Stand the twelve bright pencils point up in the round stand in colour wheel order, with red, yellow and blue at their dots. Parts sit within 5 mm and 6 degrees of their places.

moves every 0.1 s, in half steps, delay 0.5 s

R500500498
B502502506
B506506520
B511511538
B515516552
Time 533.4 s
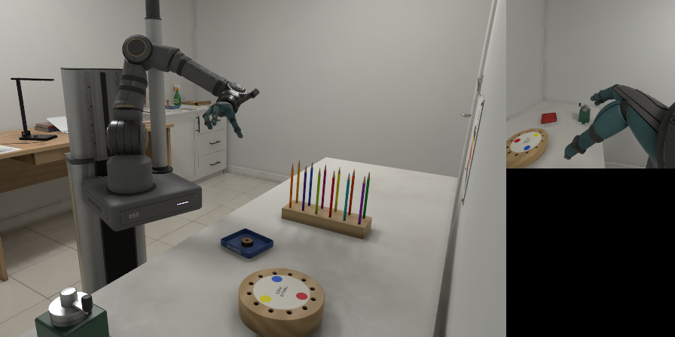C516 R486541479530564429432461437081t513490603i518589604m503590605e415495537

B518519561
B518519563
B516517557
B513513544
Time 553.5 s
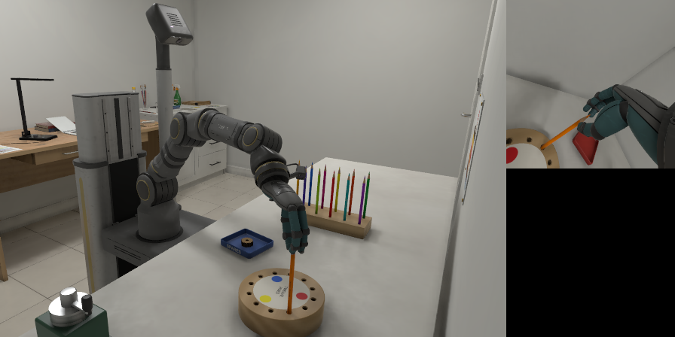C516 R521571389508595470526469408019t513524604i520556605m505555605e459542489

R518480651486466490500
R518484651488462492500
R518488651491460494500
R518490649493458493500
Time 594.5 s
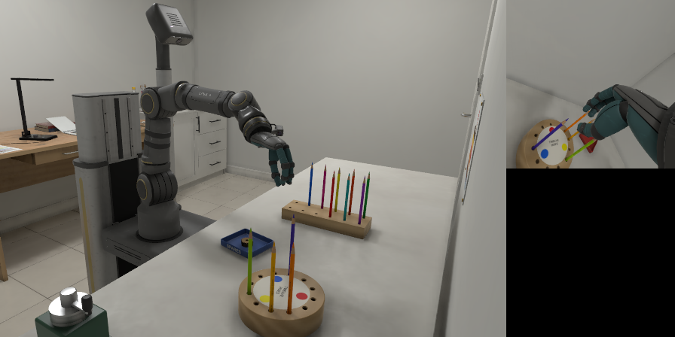C516 R521557432522590463539457419020t512523604i520556606m506556605e433528515

R577504627495458497500
R577506627498460500500
R579508626501464506500
R579512624503468508500
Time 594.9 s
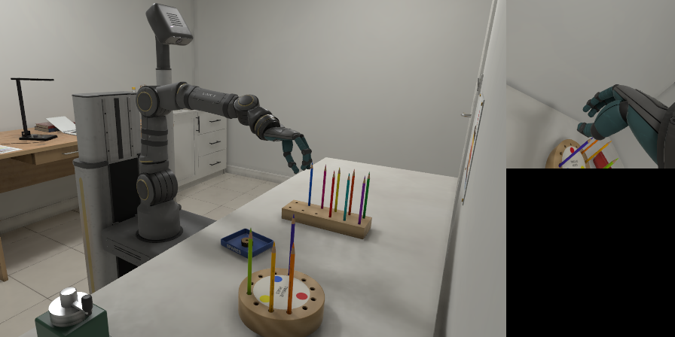C516 R533556453535586463554449433020t512523604i520556606m506556605e429528519

R576518621503472508500
R570524611501478506500
R556530590501486504500
R540534564
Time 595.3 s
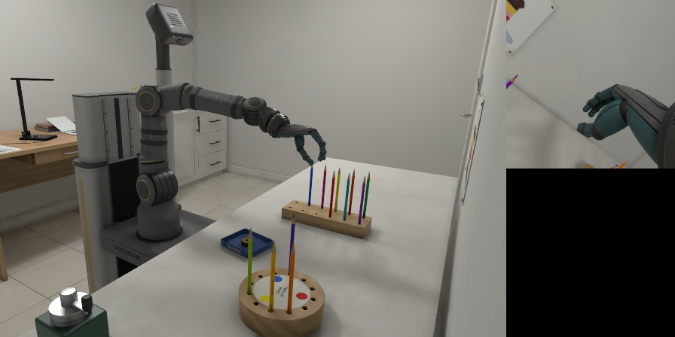C516 R545557474544584469567446449020t512523604i520556606m506556605e431528519

R522532535
R511524516
R503518504
R500512500
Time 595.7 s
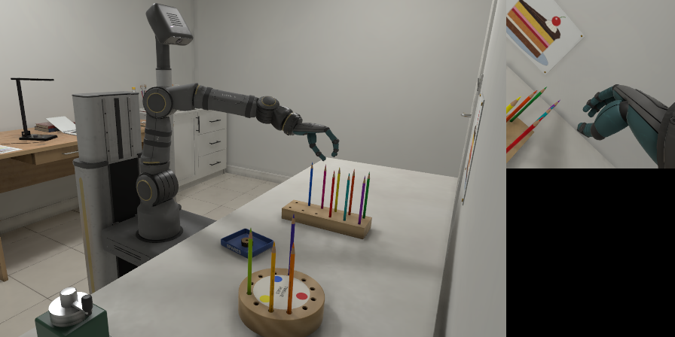C516 R557560493544587476576450459020t512523604i520556606m506556605e438529516

hold
hold
hold
hold
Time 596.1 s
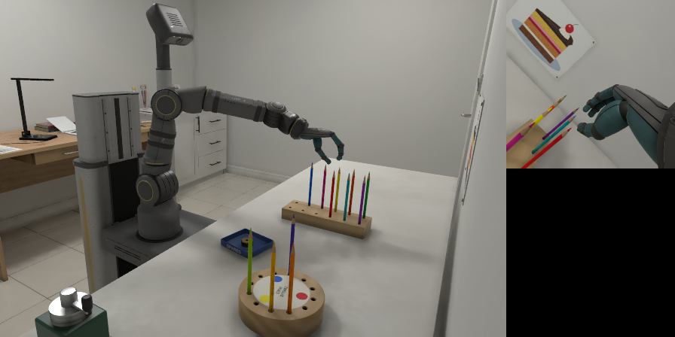C516 R561565499544587477577450460020t512523604i520556606m506556605e441529514

hold
hold
R499498496
hold
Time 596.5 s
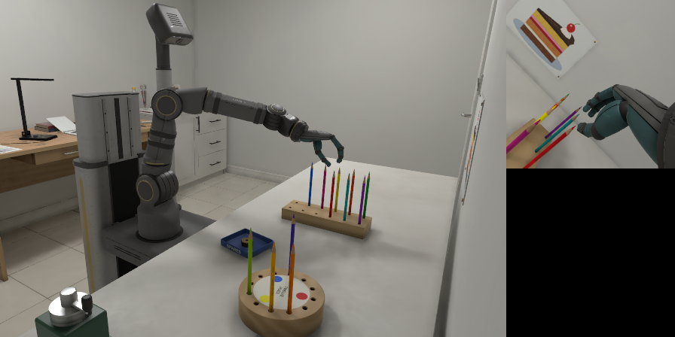C516 R561566499544587477577450460020t512523604i520556606m506556605e441529514

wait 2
R500514498t500503500i500496499m500498500
R502532498t500505500i500494499m500496500
R502552498i500495500m500496500
R502560498t500504500i500496500m500496500
R500558498t500504500i500496500m500496500
R500548498i500497500m500495500
R498532498t500501500i500499500m500499500
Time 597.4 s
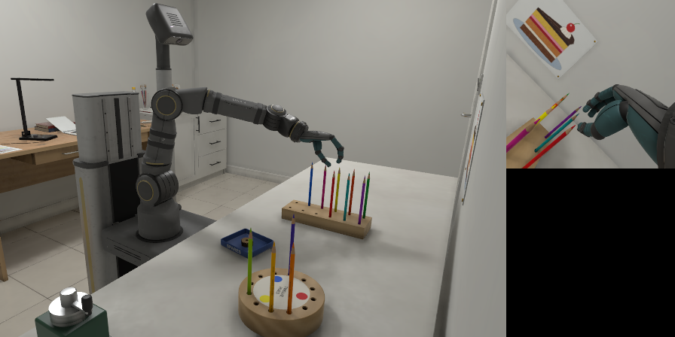C516 R561567499544587477577450460015t512525604i520552605m506554605e441529514

Rt500501500i500499500
Rm500499500
hold
hold
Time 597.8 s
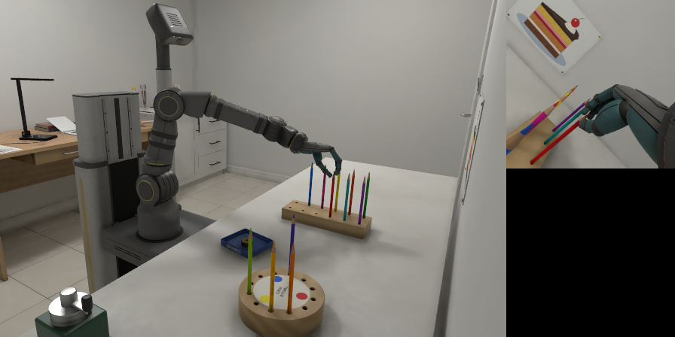C516 R561576499544587477577450460005t512530604i520547605m506549605e443530514

Rt501502500
Rt501503499i499498499m500498499
Rt501505498i499497499m500497499
hold
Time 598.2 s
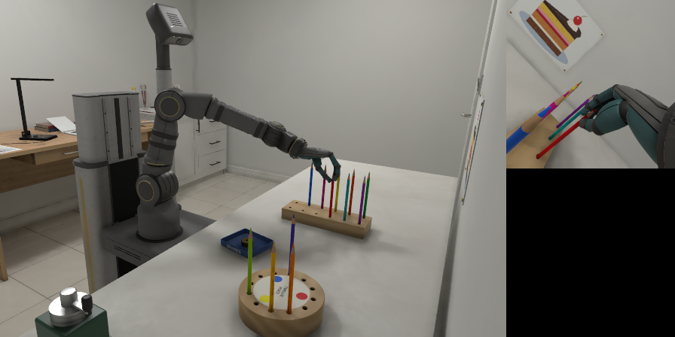C516 R561578499544587477577450460004t513531604i520547605m506548605e443530513

Rt500505499
hold
hold
Rm499497499
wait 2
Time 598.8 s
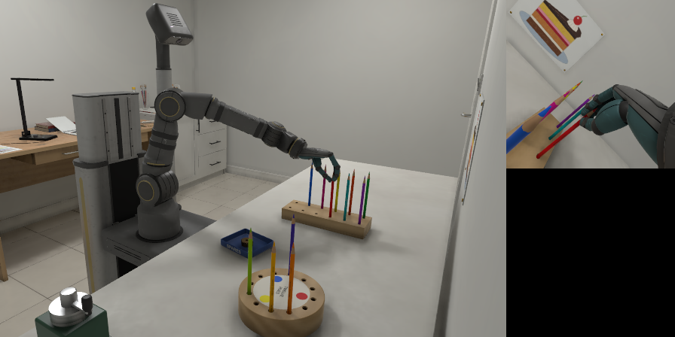C516 R561578499544587477577450460002t513532604i520546605m506547605e443530513

R503486495506500511500
R505472495512500524500
R507454495518500533500t500503499
R506444497521498537500
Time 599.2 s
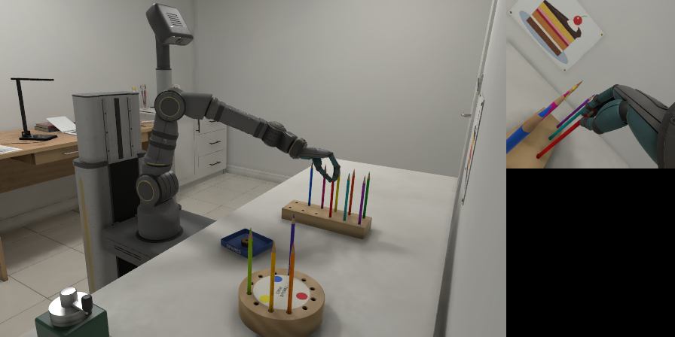C516 R561578499544587477577450460001t513533604i520546605m505546605e443530513

R504442501517498529500
R500448502512496520500m500499499
R498464502506498511500
hold
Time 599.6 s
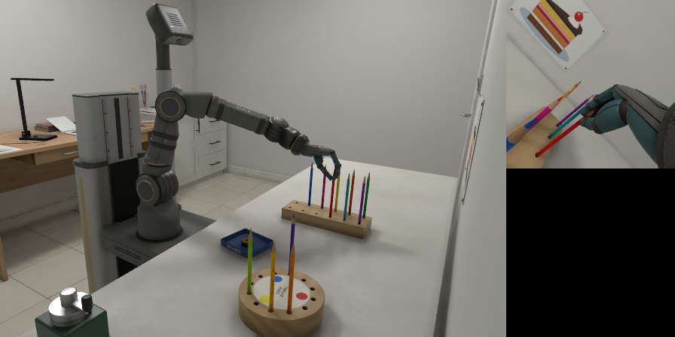C516 R561575498535592481581460457001t513533604i520546605m505546605e445530512

R500492498
hold
hold
hold
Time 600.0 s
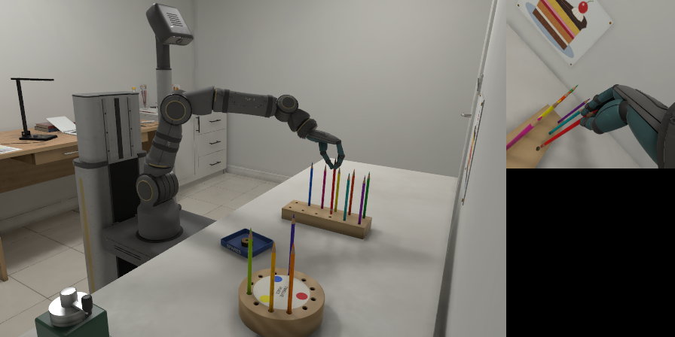C516 R562567499523597488586474455000t513533604i520546605m505545605e449532510

R496496489
R491494473
R484488446497504494500
R476484421494510487500
R468482398488516478500
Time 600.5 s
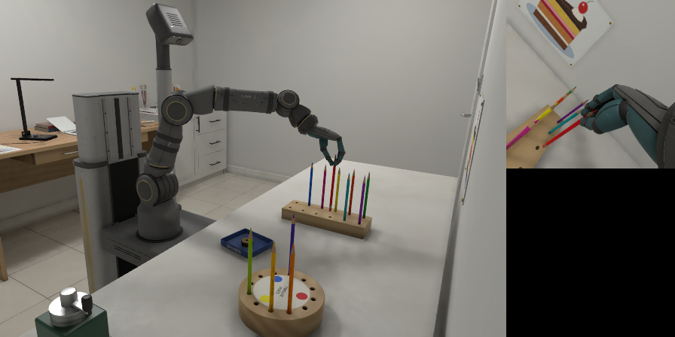C516 R561566499522597488586475455000t513533604i520546605m505545604e449532510

R459482383485520472500
R457484371480526469500
R454486368481530471500
R456488366484532478500
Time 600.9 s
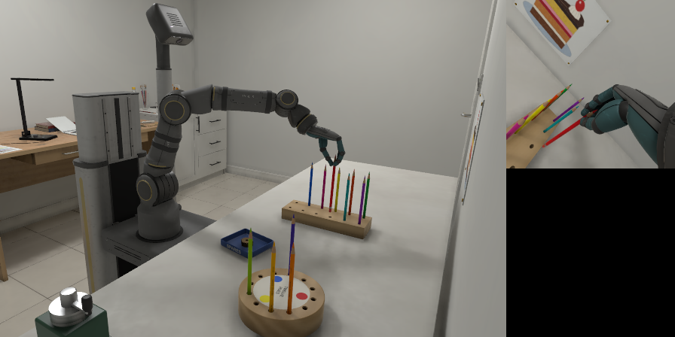C516 R559565491525596486584471453000t513533604i520546605m505545604e446531510

R458490363489534486500
R460492363494536491500
R461494361497538494500
R461498359500538498500
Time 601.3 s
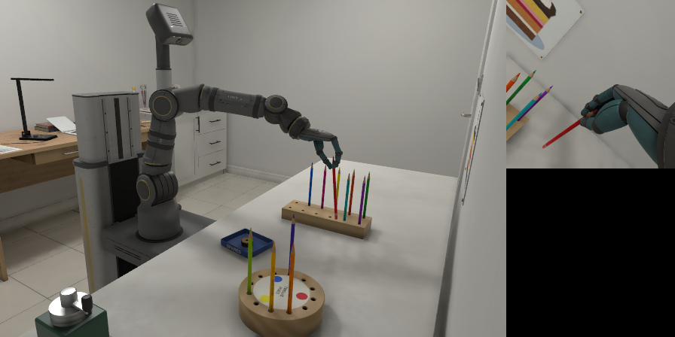C516 R554562473536590474572455447000t513533604i520546605m505545604e440529512

R461498359504538501500
R461502359511536506500
R461504359520534511500e542526426
R463506358527532516500
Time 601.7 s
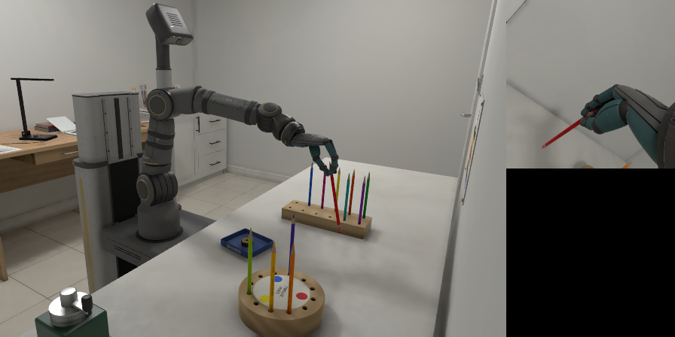C516 R548561451536586463558449437000t513533604i520546605m505545604e440529510

R463508358533528516500
R464514364533522515500
R466518374528518511500
R470522398
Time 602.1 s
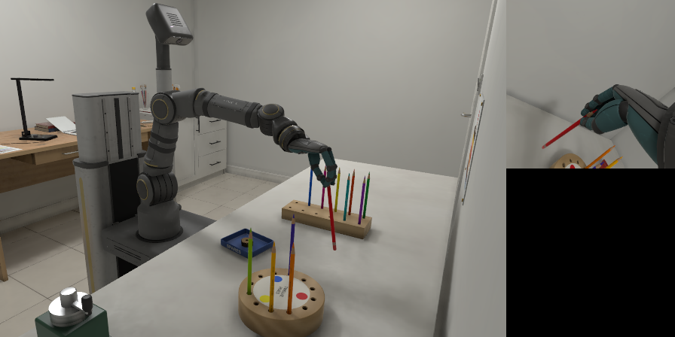C516 R541561426525589462544455422000t513533604i520546605m505545604e446532502

R476524423509506503500m501500500
R486522454
R492520477
R499514492
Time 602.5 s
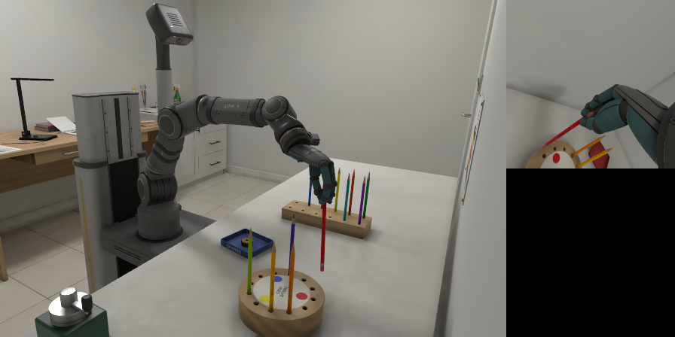C516 R536563408514596475537471412000t513533604i520546605m505545604e454541486

R500510498
hold
hold
hold
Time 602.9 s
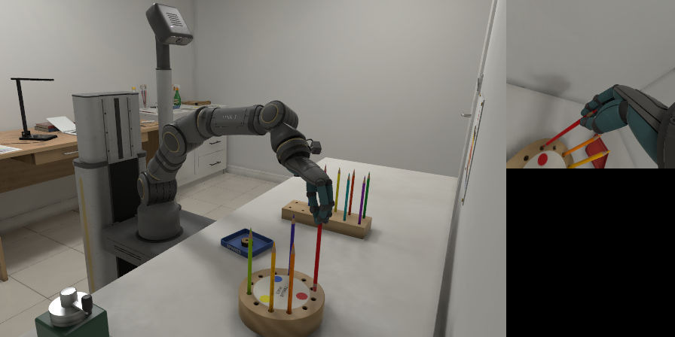C516 R533567398512597478535475410000t513533604i520546605m506546605e457547480

hold
hold
R500500500
hold
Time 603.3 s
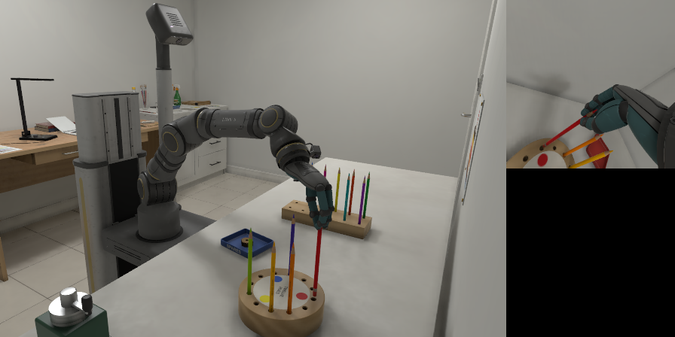C516 R533568398512597478535475410000t513533604i520546605m506546605e457546480

hold
R498504502
R496506503
R496508503
R496508501
R498512500
R500516500
R500526500
R500534498
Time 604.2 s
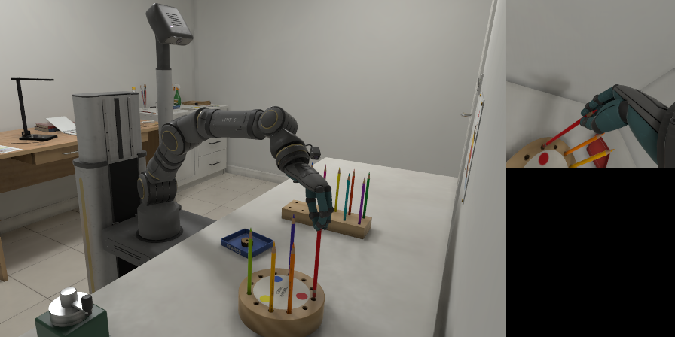C516 R533569398512597478535475410000t513533604i520546605m506546605e456546481

R500540498
R500540498
R500528498
R500516500
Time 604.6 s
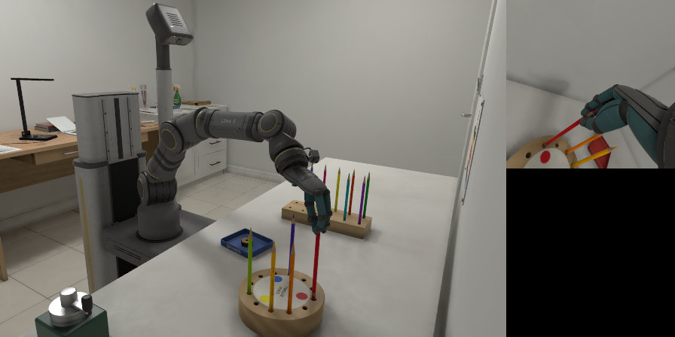C516 R532571398512597478535475410000t513533604i520546605m506546605e456545481

R500506500
hold
hold
R502500498m499498500
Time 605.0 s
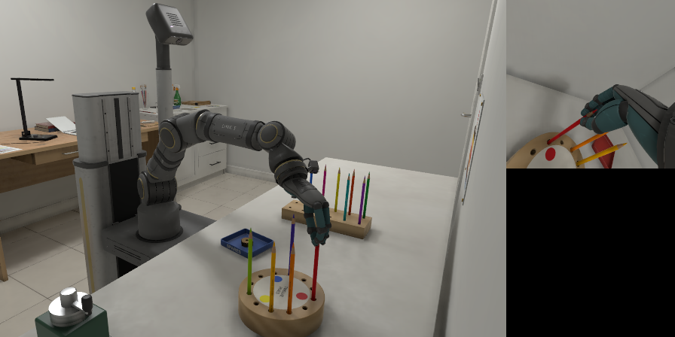C516 R532577398512597478535475410000t513533604i520546605m506546605e455544482

R501500496t500499500i500501500m500501500
R503498493t500494500i500506500m500506500
R503498491t500491500i501509500m500509500
R501494494t500492500i500508500m500508500
R499488496
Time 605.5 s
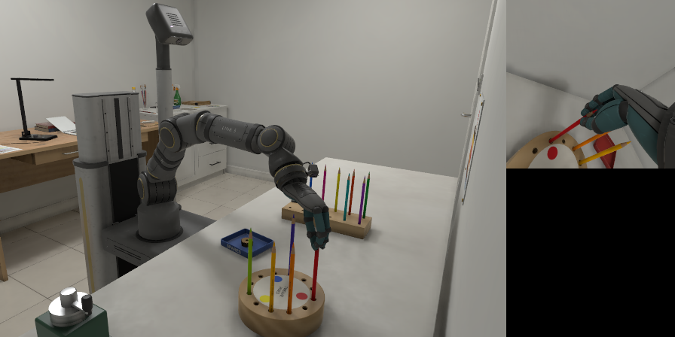C516 R532578398512597478535475410000t513533604i520546605m506546605e455544482

R498470500
R499450506
R508428525498500500500
R517418548496496499500
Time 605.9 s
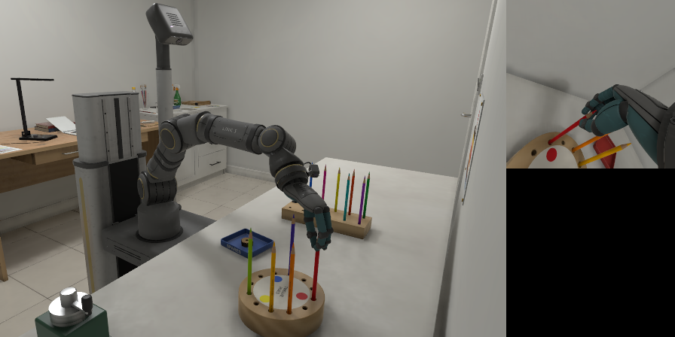C516 R533578397512597478535475410013t513527604i520553605m505553605e456545481

R530422580489490494500
R539434607482484489500
R547452628475478486500
R551466637471474485500
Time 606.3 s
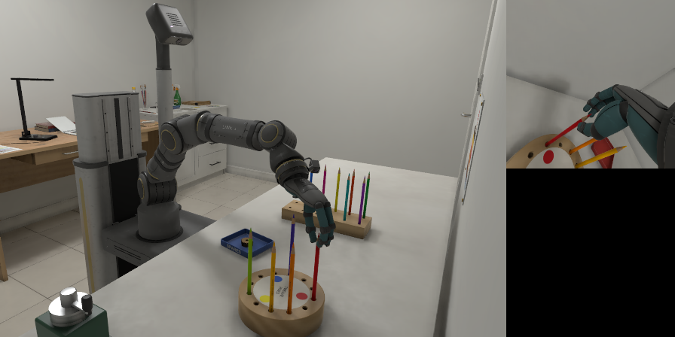C516 R533573398512597478535475410020t513524604i520556605m505556605e456545481

R551478641473470484500
R551484641477468484500
R551490641481464487500
R553494641486462488500
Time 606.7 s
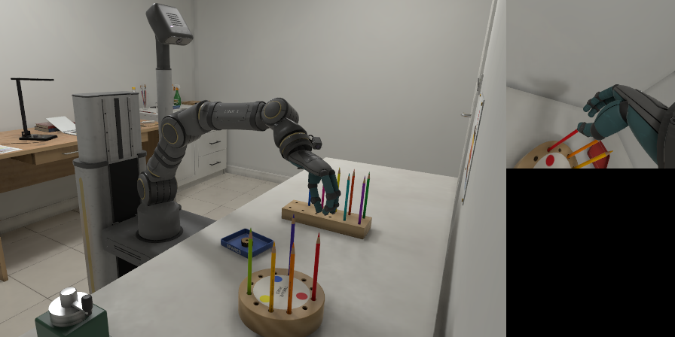C516 R538561410517595472539468414020t513523604i520556605m505556605e453538490

R553496641488462490500
R553498641490462492500
R555502639493464497500
R555504639496464501500
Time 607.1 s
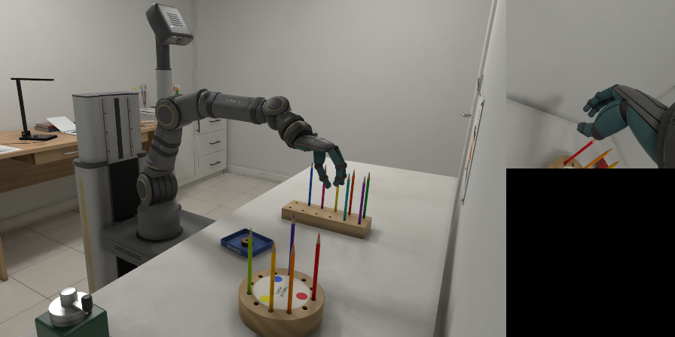C516 R546557432530588462548452427020t513523604i520556605m505556605e446532503

R556508636499468506500
R556510636502470510500
R556516632504474511500e531510492
R552522623504480510500e535512490
